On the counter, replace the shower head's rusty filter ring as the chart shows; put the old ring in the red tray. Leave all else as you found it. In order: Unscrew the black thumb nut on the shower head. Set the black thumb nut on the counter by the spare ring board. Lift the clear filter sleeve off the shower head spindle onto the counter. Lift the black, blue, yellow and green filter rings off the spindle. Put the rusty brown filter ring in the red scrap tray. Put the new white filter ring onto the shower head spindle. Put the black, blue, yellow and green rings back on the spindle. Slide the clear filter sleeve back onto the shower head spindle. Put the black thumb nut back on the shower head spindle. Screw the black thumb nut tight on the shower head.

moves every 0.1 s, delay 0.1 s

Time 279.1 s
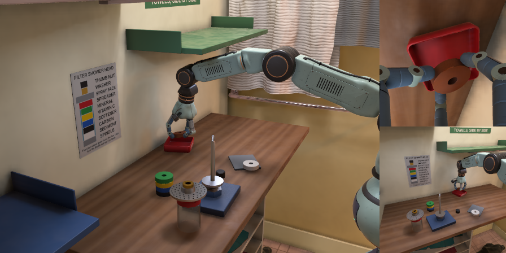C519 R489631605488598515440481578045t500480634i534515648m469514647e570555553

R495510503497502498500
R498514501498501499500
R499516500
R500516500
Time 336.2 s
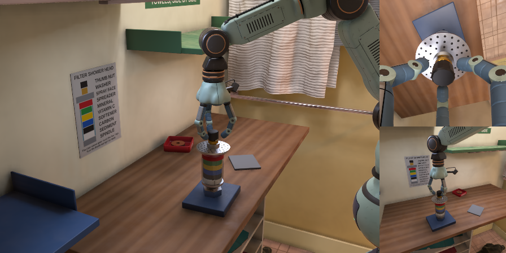C519 R514591506500600500524501403044t500470647i526515646m474515646e597505513

R500500500500501500500t500512500i490495501m510495501
R500500500500502500500t500506499i490495500m510495500
R500500500500503500500t500505499i495497499m506497499
R500500500500503500500t500504499i497498499m504497498
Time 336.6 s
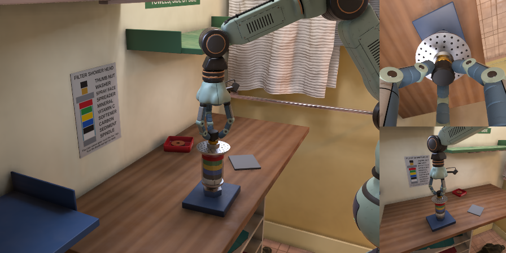C519 R514591506500600500521500402028t500478647i519511647m481512648e597505513

R500500500500505500500t500508497i492496496m509494495
R500500500500511500500t500510496i489494494m512492494
R500500500500528500500m511492494
R500499500500545500500
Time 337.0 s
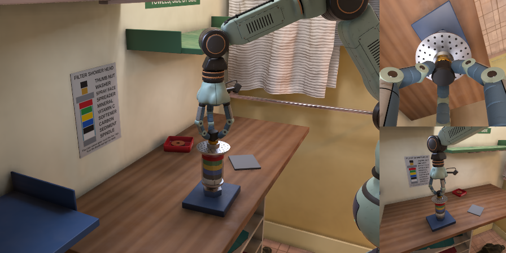C519 R514591506500600500499500400026t500480647i519510646m482511647e597505513

R500499500500553500500t500510496i489494495
R500499500500555500500t500511495i487493494m512491493
R500499500500554500500t500512495i485493493m514490493
R500499500500554500500t500513494m514490492
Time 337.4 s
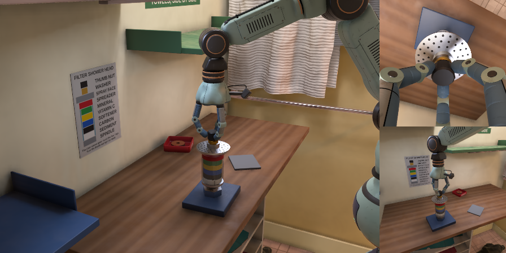C519 R514591506500600501428500431026t500480647i519510646m482511647e597505513

R500499500500555500500
R500499500500555500500
R500499499500555500500
R500499499500555500500
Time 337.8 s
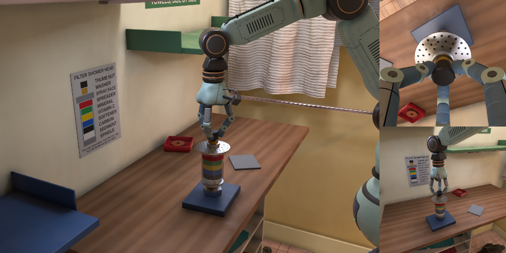C519 R514592506500600501400500506025t500480646i519510646m482511646e597505513

R500499500500555500500
R500499500500555500500
R499499500500555500500
R499499500500556500500
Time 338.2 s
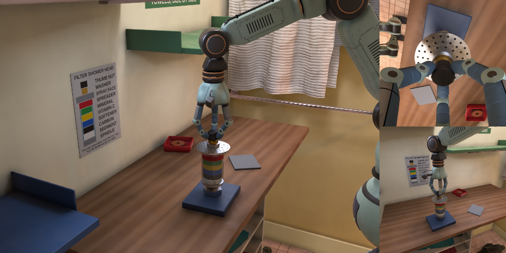C519 R515592505500600500429500570025t500480646i518510646m482511646e597505513

R500499500500555500500
R500499500501555500500
R500499500501555500500
R500500500500555500500
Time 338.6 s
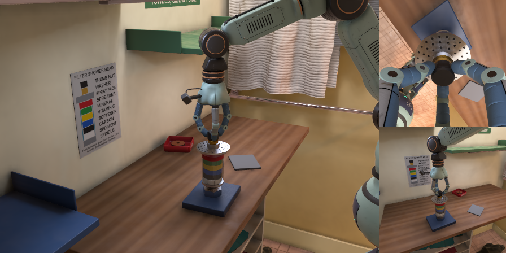C519 R514592505500600501514499599025t500480646i518511646m482511647e597505512

R500500501500554500500
R500499501500555500500
R500499500501555500500
R500499501501552500500
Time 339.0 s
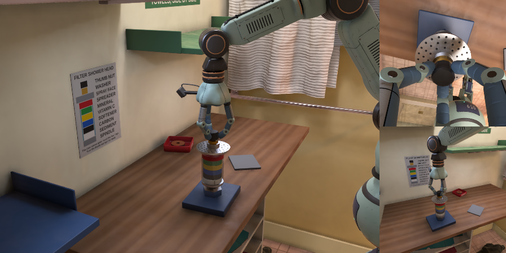C519 R514592505500600500581500558025t500480646i518511646m482511647e597505513

R500499501500533500500
R500499501500512500500i486491493m514489492
hold
hold
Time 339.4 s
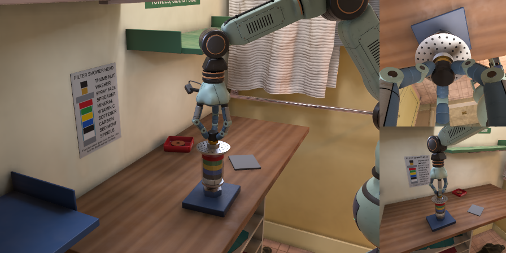C519 R514592505500600500595500532025t500480646i518511646m481510647e597505513

R500499500500499500500t500510496i490494495m511492494
R500499500500497500500t500503499i496498499m504497499
R500499500500494500500t500499500i501500500m499501500
R500500500500489500500t500497500i503501500m498502500
R500500500500472500500t500495500i504502500m496502500
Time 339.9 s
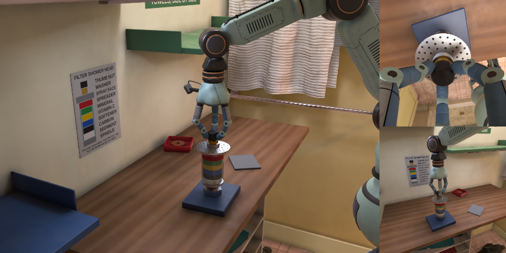C519 R514592505500600500593500538029t500478647i519512647m480511647e597505513

R500500500500455500500t500491500i508504500m493504500
R500500500500447500500t500493500i506503500m495503500
R500500500500446500500i503501500
R500500500500445500500
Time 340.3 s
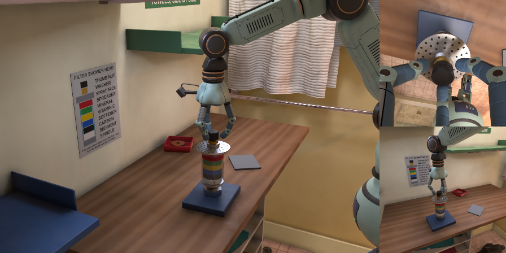C519 R514592505500600501550500586044t500470647i526515647m474515647e597505512

R500500500499446500500
R500500500499446500500
R500500500500445500500
R500500500500445500500
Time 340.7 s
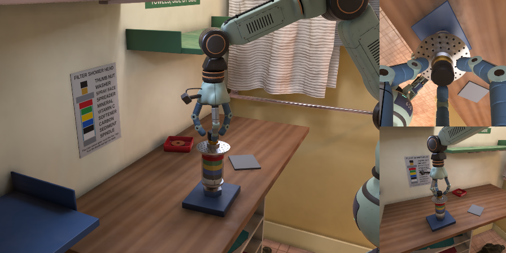C519 R514592505500600500472500596044t500470647i526515647m474515647e597505513

R500500500500445500500
R500500500500445500500
R501500500500445500500
R500499500500446500500
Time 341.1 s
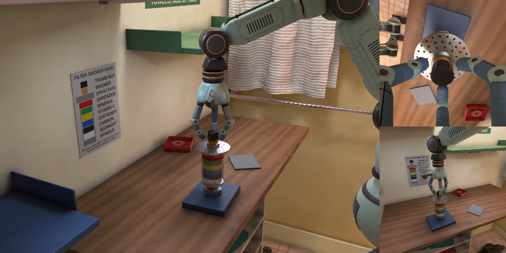C519 R514592505500600501410499545044t500470647i526515647m474515647e597505513

R500499500500447500500
R500500500500445500500
R500500500500445500500m501500500
R500500500500445500500
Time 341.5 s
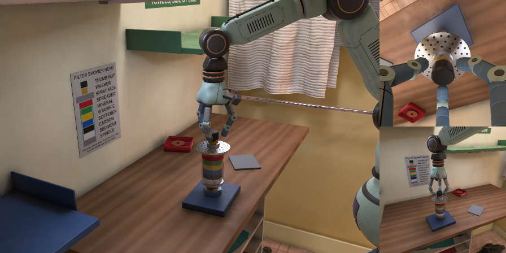C519 R514591505499600501406500466044t500470647i526515647m474515647e598504513

R500500500500445500500
R500500500500445500500
R500500500500446500500
R500500500500447500500
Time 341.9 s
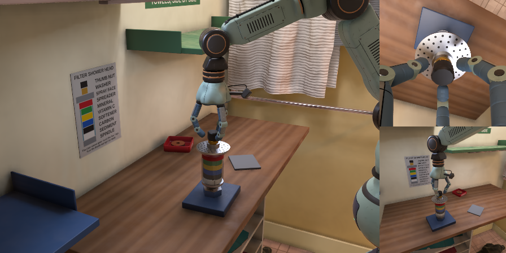C519 R514591505499600500461500408044t500470647i526515647m474515647e598504513

R500500500500450500500
R500500500500468500500
R500500500500488500500
hold
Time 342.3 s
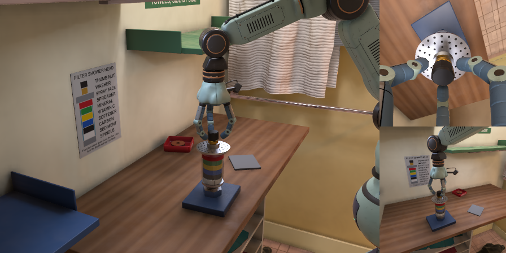C519 R514591505499600500518500402044t500470647i526515647m474515647e598505513

hold
R500500500500502500500t500506500i495497500m506496500
Ri496498500m503498500
R500500500500503500500t500505499i494497498m507496498
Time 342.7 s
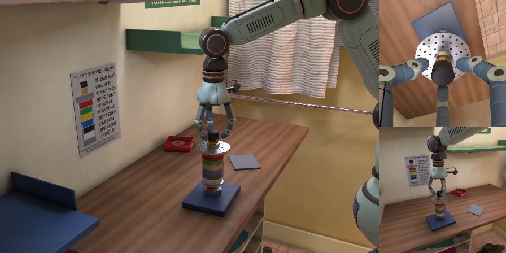C519 R514591505500600500517500401038t500473647i524513647m477513647e598505513

R500500500500503500500t500504500i496498500m505497500
R500500500500505500500t500505500i496498500
R500500500500511500500m499500500
R500500500500528500500t500499500i499499500
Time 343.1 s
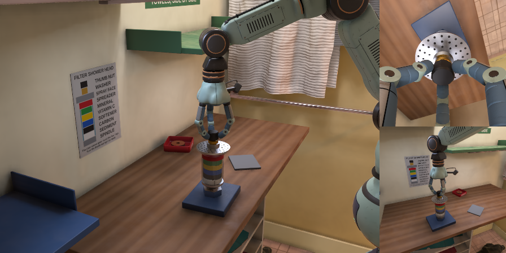C519 R514591505499600500510500401029t500478647i519511647m481511647e598505513

R500500500500545500500t500505498i494497498m508496497
R500500499500552500500t500509496i489494495m513493495
R500500500500554500500t500513494i484493492m517490492
R500500500500553499500t500512495m515490492
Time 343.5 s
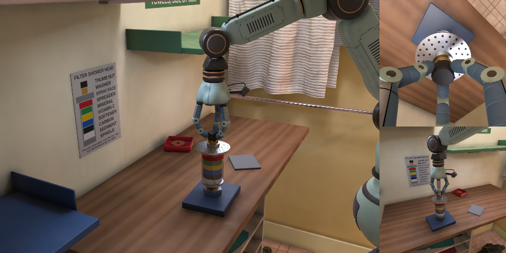C519 R514591505499600500456500410026t500479646i519509646m482511646e598504513

R500500500500555499500
R500500500500554500500i484495493
R500500500500554500500
R500500500500554500500
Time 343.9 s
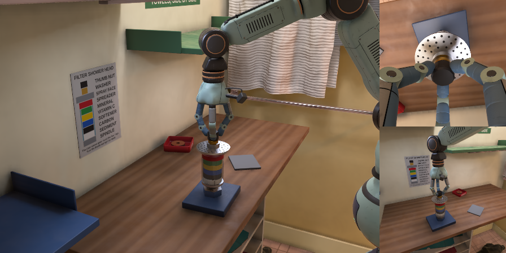C519 R515591505500600500402500479025t500480646i519509646m482510646e597505513

R500500500500555500500
R500500500500554500500
R500500500500554500500
R500500500500554500500i484496492
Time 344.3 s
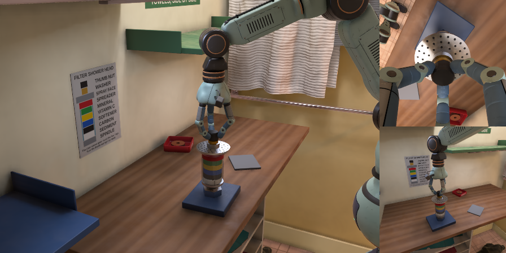C519 R514592505500600500418500557025t500480646i519509646m482510646e597505513

R500500500500554500500
R500500500500555500500
R500500500500553500500
R500500500500554500500
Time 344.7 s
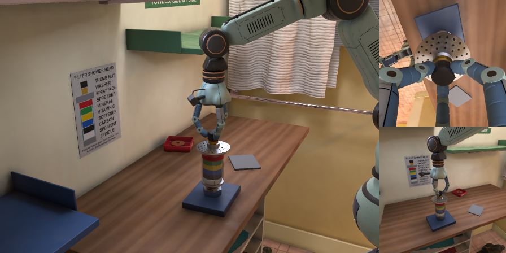C519 R514592505500600500485500599025t500480646i518509646m482510646e597505513

R500500501500554500500
R500500500500554500500
R501500500500554500500
R501500500500555500500i484497493m515489492
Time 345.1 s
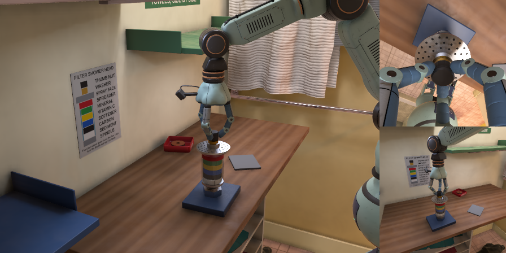C519 R514592505499600500560500580025t500480646i518509646m482510646e598505513

R501500500501551499500
R501500500501532499500
R500500500500511500500
hold
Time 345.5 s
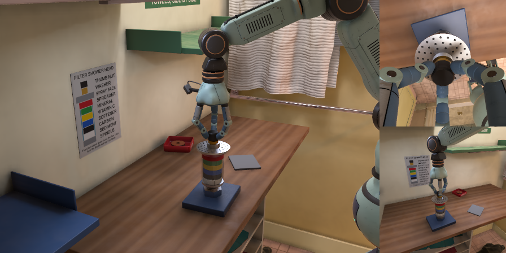C519 R514592505500600501595500533025t500480646i518510646m482510646e597505513

Rt500509496i486498494m513491493
Rt500505498i492499497m508494496
R501500500500499500500t500502499i497500499m503498499
R501500500500498500500t500499500i501500500m499500500
R501500500500495500500t500497500i503501500m498502500
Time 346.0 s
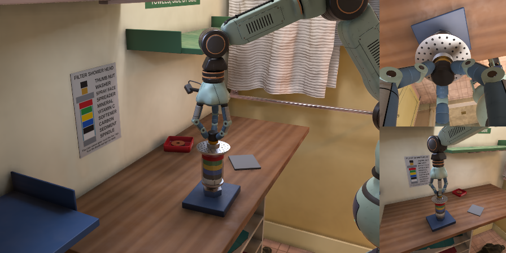C519 R514592506500600500594500533027t500479646i519510646m481510647e597505513

R500500499500489500500t500496500i504503500m496503500
R500500499500472500500t500493500i506505500m493505500
R500500500500455500500t500494500i505504501m495503500
R500500500500447500500m497502500
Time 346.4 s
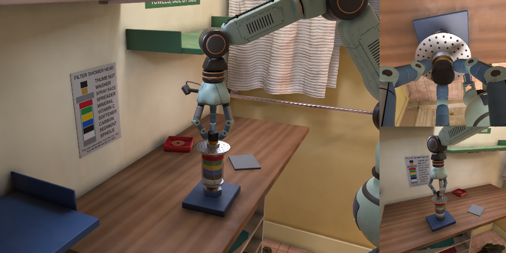C519 R515592505500600500580500560039t500472646i524514646m476514647e597505513

R500500500500445500500t500499500
R500500500500445500500
R500500500500445500500
R500500500499445500500
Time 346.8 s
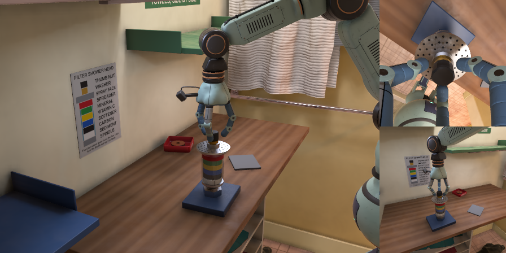C519 R515592505500600501511499599044t500470646i526515647m474515647e597505512

R500500500499446500500
R500500500500446500500
R500500500500445500500
R500500500500445500500
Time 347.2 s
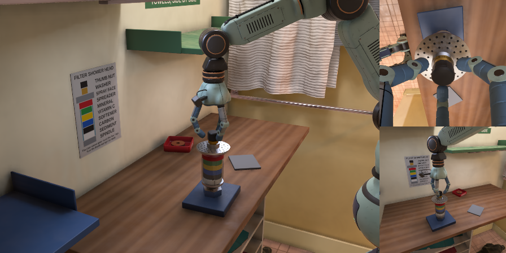C519 R515592505500600501435499576044t500470646i526515647m474515647e597505512

R500500500499446500500
R500500500499446500500
R500500500500446500500
R500500500500446500500
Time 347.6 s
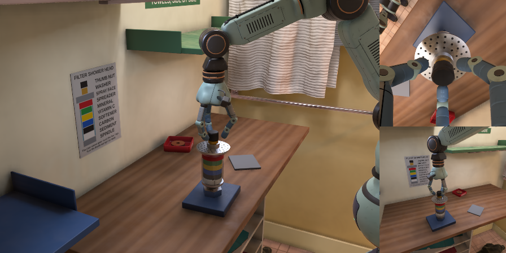C519 R515592505500600500400500505044t500470646i526515647m474515647e597505513

R500500500500445500500
R500500500500446500500
R500500500500445500500
R500500500500445500500
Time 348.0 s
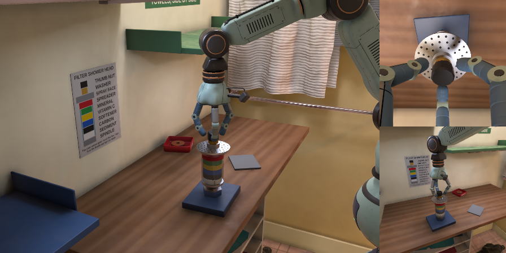C519 R515592505500600500421500438044t500470646i526515647m474515647e597505512

R500500500500445500500
R500500500500445500500
R500500500500449500500
R500500500500469500500
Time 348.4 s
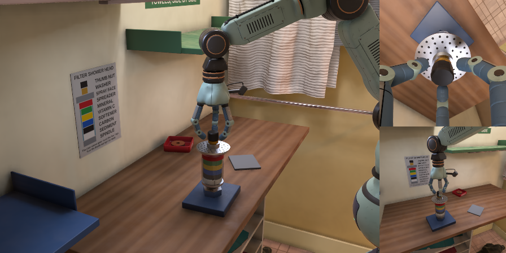C519 R515592505500600501492501400044t500470646i526515647m474515647e597505512

R500500500500488500500
hold
hold
R500500500500502500500t500506500i495497500m505497500
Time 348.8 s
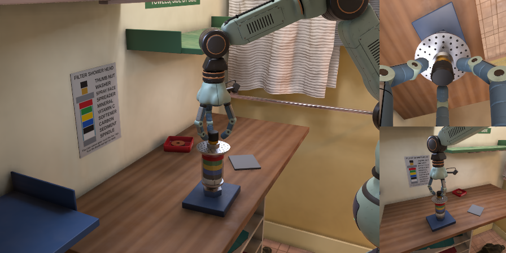C519 R515592505500600501521501402044t500470646i526515647m474515647e597505512

Rt500512500i490494500m511494500
R500500500500502500500t500504500i497498499m503499499
R500500500500503500500t500504498i493496497m507496497
R500500500500506500500t500508497i489493495m511494495
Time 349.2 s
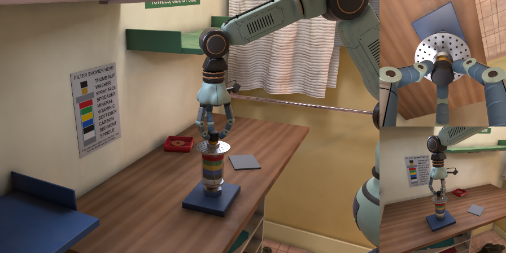C519 R515592505500600501518501402030t500477647i520512647m480512646e597505512

R500499500500511500500t500512495i484491493m515491493
R500499500500528500500
R500499500500545500500
R500499500500553500500
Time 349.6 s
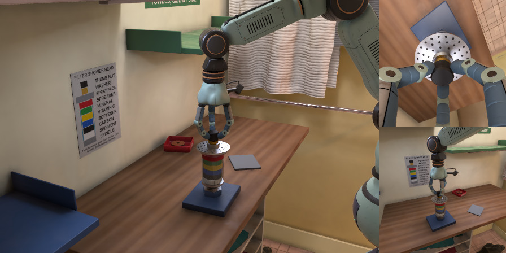C519 R515592505500600501496501400026t500479646i518510646m482511646e597505512

R500499500500554500500
R500499501500555500500
R500499501500555500500
R500499500500554500500
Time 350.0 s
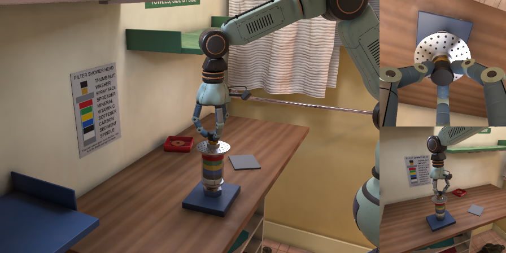C519 R514592505500600500419500441026t500479646i518510646m482511646e597505513

R501500500501554500500
R501500500501554500500
R501499500500555500500
R501499500500555500500
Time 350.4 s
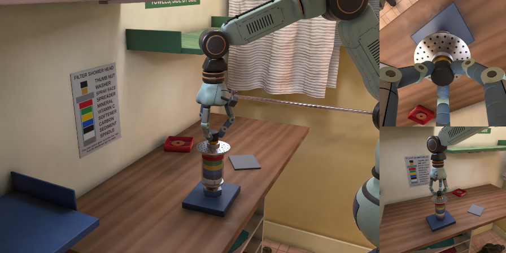C519 R514592505500600501402500518025t500479646i518510646m482511646e597505512

R501499500500555500500
R501499500500554500500
R501499500500555500500i485493492m512490493
R501500500500554500500
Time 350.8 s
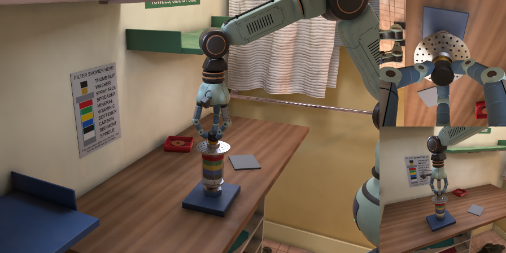C519 R514592505499600500446499584025t500479646i518510646m483511646e597505513

R501499500500554500500
R501499500500554499500
R501500499500554499500
R501499499500554500500
